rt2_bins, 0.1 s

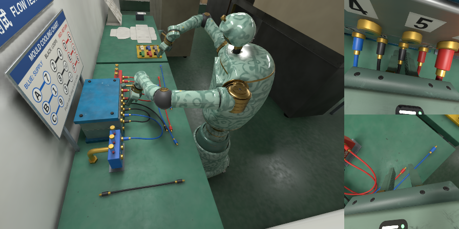R 527 -315 208, 45 -13 -88, -29 -96 0, 34. L 645 99 61, 45 16 -88, 33 -94 0, 17. Base. Camera 311 799 790, 4 -67 -74, -98 -15 9

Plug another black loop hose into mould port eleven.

0 128 128 128 128 128 128 177 128 128 128 128 128 128 255 128 128 128
